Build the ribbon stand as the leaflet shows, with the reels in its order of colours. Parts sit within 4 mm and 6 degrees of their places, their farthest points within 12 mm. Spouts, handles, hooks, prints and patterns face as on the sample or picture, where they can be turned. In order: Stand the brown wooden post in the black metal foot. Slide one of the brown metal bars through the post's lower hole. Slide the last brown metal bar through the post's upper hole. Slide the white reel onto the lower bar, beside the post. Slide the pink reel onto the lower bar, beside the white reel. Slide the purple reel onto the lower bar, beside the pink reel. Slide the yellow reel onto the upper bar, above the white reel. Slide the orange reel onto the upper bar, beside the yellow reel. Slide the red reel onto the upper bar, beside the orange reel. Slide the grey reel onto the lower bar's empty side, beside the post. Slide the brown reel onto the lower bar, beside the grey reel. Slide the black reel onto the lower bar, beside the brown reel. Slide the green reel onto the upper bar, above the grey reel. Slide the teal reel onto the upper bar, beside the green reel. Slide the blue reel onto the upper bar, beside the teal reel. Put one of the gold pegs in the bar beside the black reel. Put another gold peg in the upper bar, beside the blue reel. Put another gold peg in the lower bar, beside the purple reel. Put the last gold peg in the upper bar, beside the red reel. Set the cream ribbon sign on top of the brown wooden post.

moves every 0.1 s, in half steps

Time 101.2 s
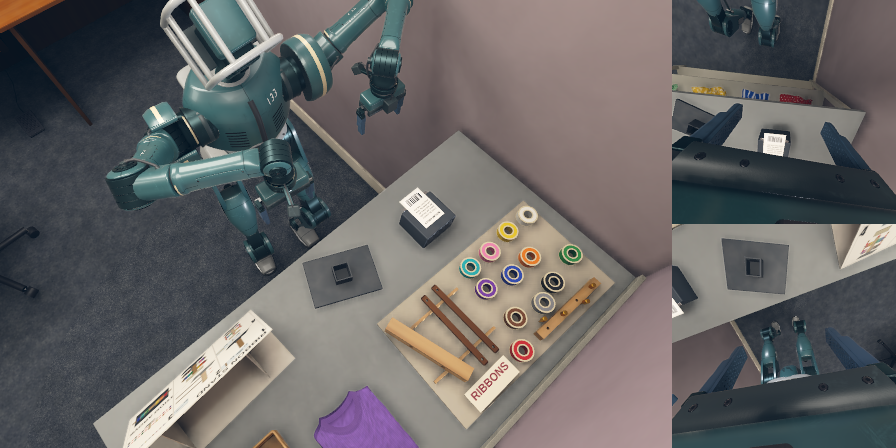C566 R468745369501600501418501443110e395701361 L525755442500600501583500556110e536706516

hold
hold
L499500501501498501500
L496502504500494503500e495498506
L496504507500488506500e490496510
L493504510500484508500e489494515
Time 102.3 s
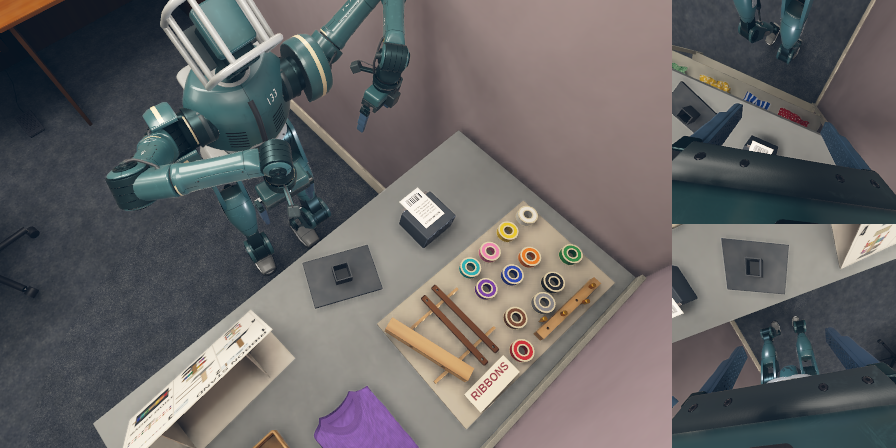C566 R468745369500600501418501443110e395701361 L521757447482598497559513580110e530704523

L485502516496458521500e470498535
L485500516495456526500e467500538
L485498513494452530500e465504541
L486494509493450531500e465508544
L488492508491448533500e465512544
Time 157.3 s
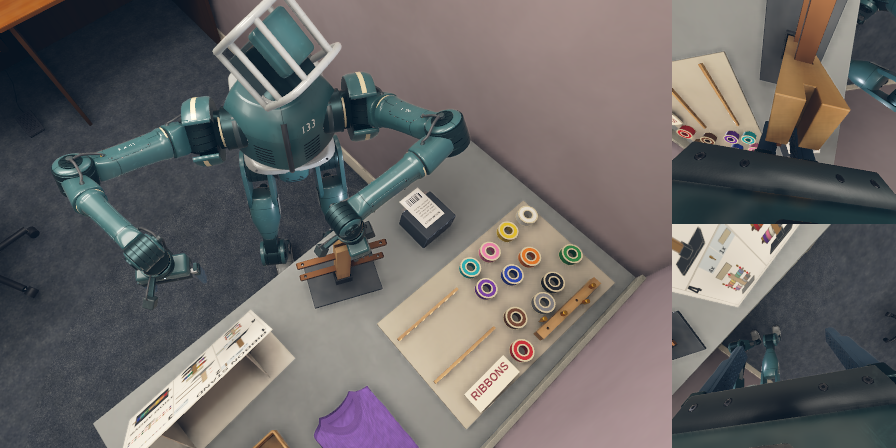C566 R401769330501600500402501480110e347725380 L515773356524597508470499596016e559708398

L500500500500500500511
hold
hold
hold
L500498500
L498494501
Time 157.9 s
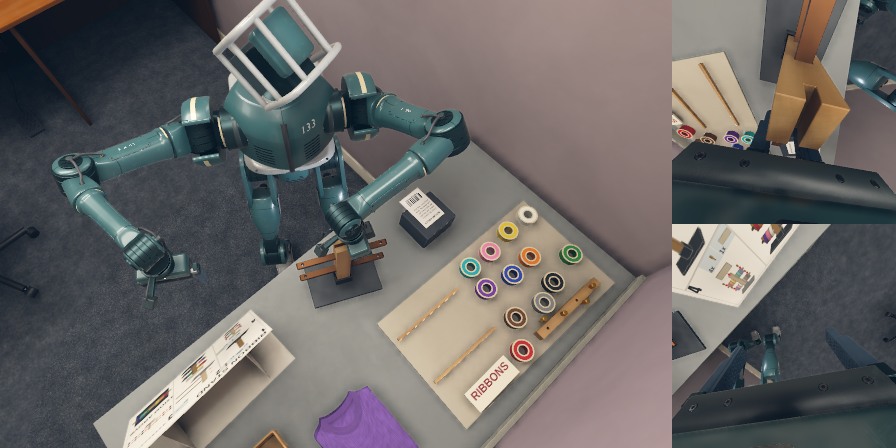C566 R401769330501600500402501480110e347725380 L515772356524597508470499596027e559708398

L497486499e491488504
L494480499
L499476498500498500500
L504478499499492498500
L518484502497484499500
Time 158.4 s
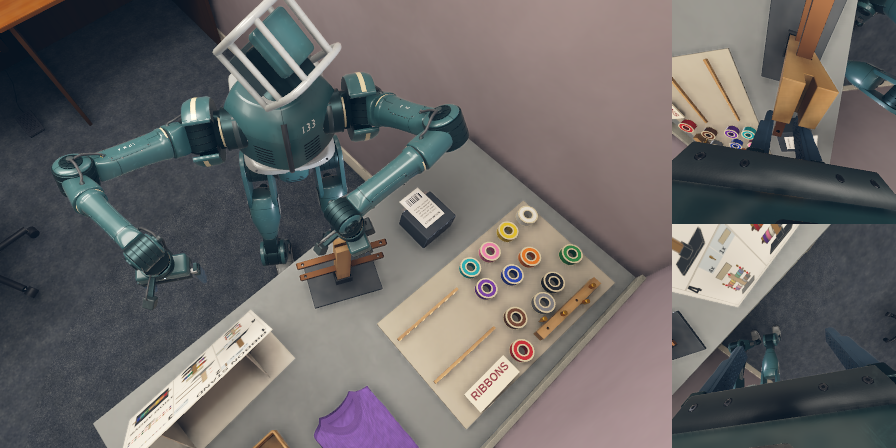C566 R401769330501600500402501480110e347725380 L515767356525597509466500594027e557705399

L532490505497476499500
L544496509497470499540
L550500510494466499540
L554504512494464499540
L556504511496464498500
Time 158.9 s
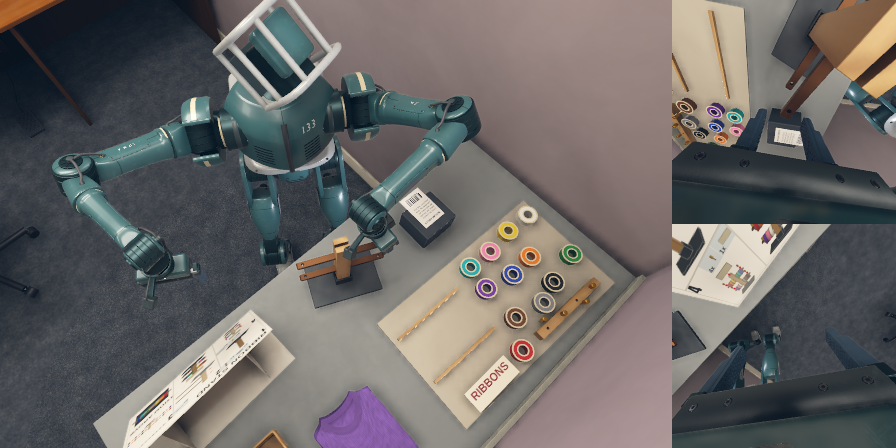C566 R401769330501600500402501480110e347725380 L528767358522597512440504580053e565706406

L556502511496464498500
L554502509494462499500e527502533
L556504511494462499500
L554502512496462498500
L554504512496464498500
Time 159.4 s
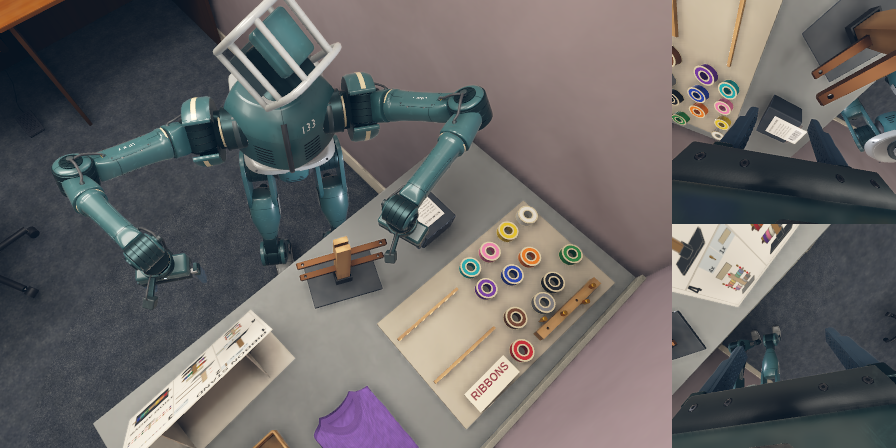C566 R401769330501600500402501480110e347725380 L543767361518597515416507553070e573708414

L553504510495464496500
L551506511494464494500
L551508511493464493500
L549510513493464490500
L548510514492466488500e512502525
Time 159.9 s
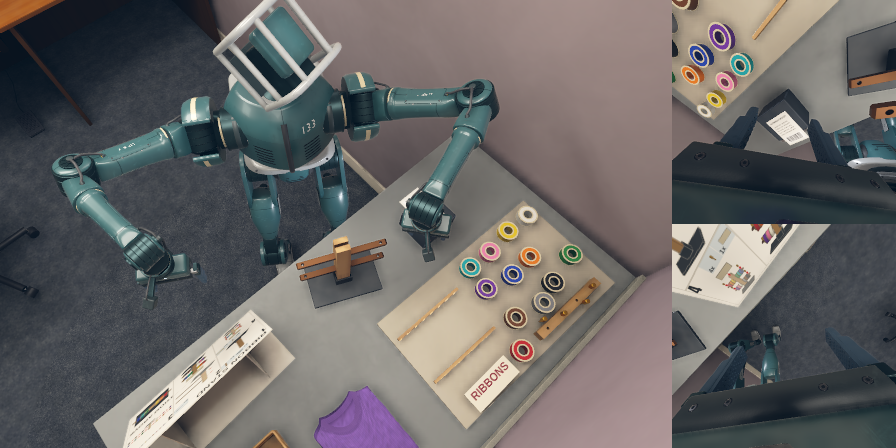C566 R401769330501600500402501480110e347725380 L556770364519597516403516521070e579711422

L546512515491466487500e517510525
L546512515491466487500e522524522
L546514515494466487500e519524518
L546512515493466486500
L546512515493466486500
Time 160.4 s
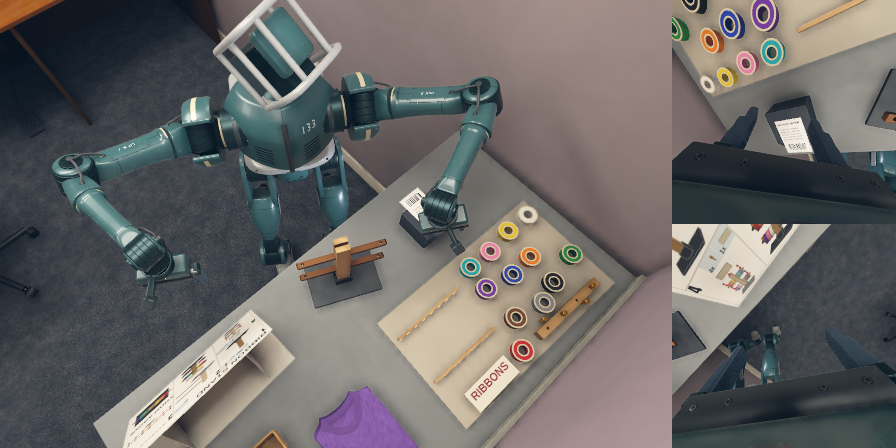C566 R401769329501600500402501480110e347725380 L569773368526595516405528487070e584716428

L546512515491466487500
L545512513491466487500e517526518
L544512516491466487500e516528516
L544512516493466486500
L543512514492468484500
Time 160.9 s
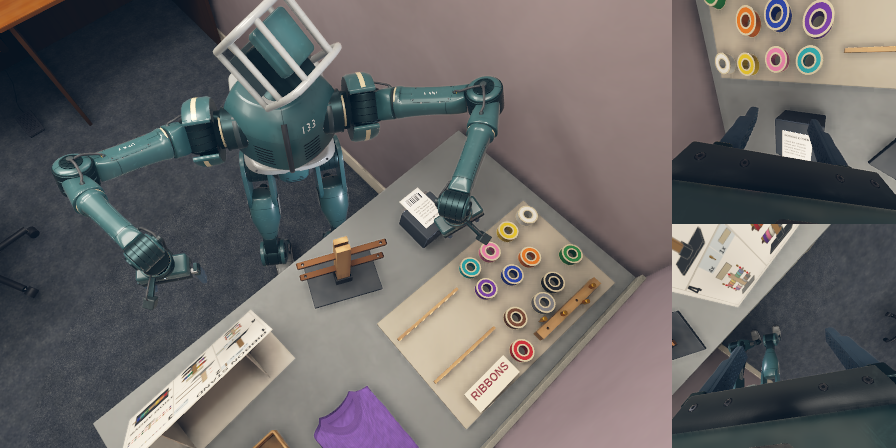C566 R401769330501600500402501480110e347725380 L581777372533593518419537456070e588721433

L542512513492468484500
L541512514492468484500e511522512
L539510515490468482500e511524512
L539508515489468481500e509520513
L538508513489470481500e506514508
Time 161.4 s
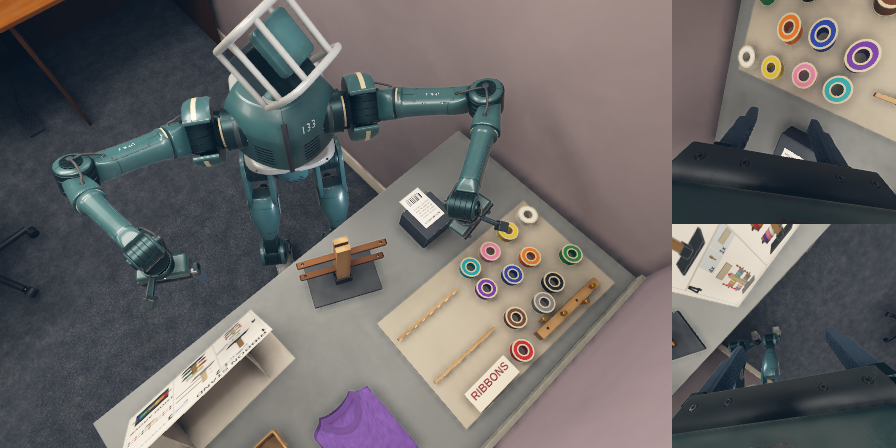C566 R401769330501600500402501480110e347725380 L592779376542588521443543430070e590727436

L538508513491470482500e504508509
L538508513491470482500
L538508513489468481500
L536510514489468481500
L536510514490470482500e506520506
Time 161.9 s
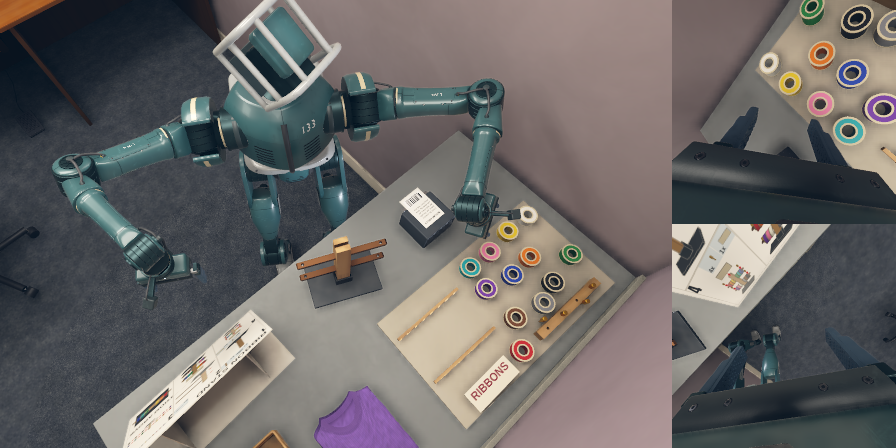C566 R401769330501600500402501480110e347725380 L603782380549583527474543414070e591729438

L536510514490470482500e506520506
L536510514491468482500
L536510514490468482500
L536512514492468481500
L536514517492468481500
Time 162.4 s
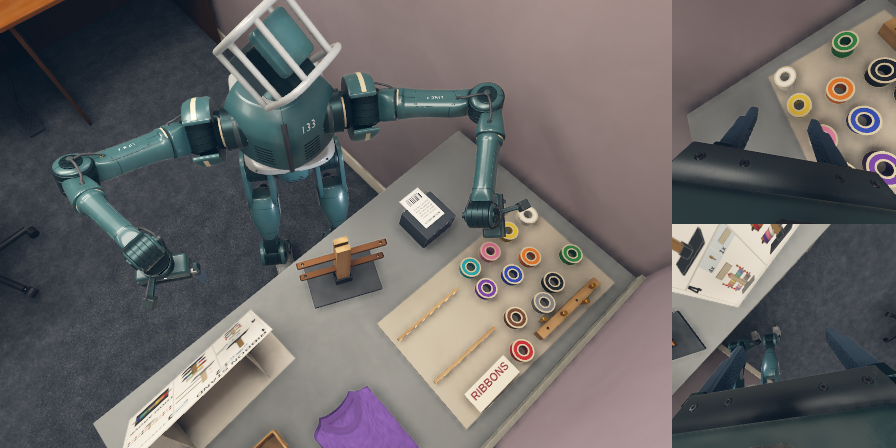C566 R401769330501600500402501480110e347725380 L613785384553576536509537408070e592733438

L533516517493468483500
L533518517496468483500
L533518517496468483500
L533520517496466486500
L533520517496466486500e500516486
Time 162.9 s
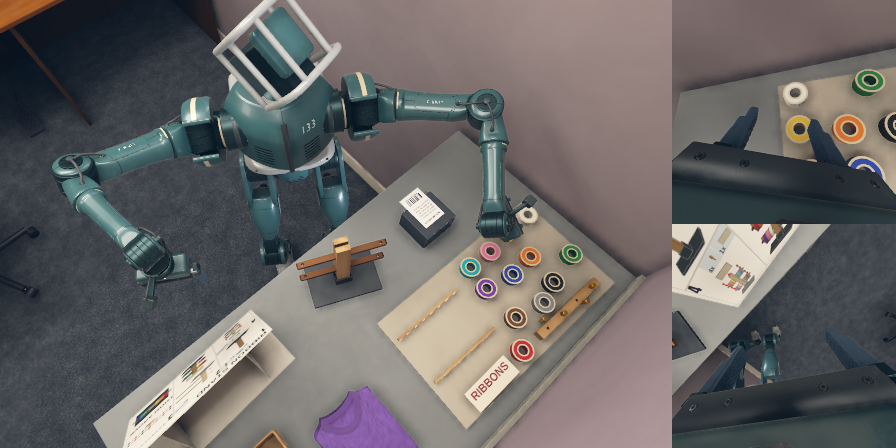C566 R401769330501600500402501480110e347725380 L622790389550571550543529415070e592735435

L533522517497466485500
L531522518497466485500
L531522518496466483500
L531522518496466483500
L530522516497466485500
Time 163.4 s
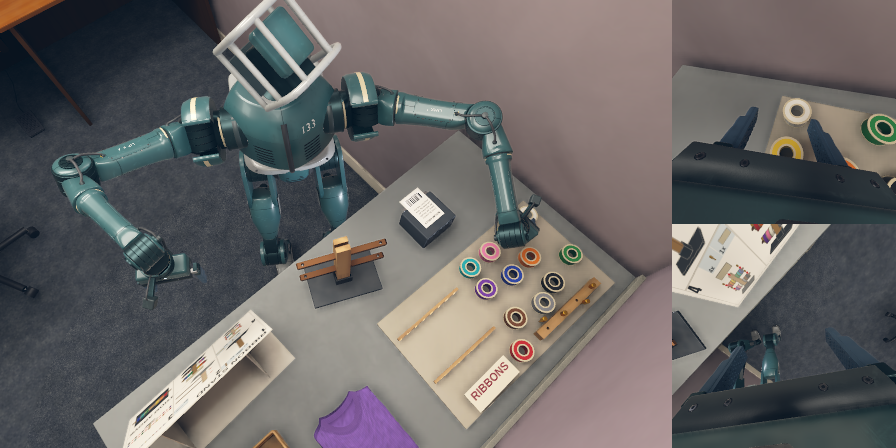C566 R401769330501600500402501480110e347725380 L631796393542565563572519433070e591738429

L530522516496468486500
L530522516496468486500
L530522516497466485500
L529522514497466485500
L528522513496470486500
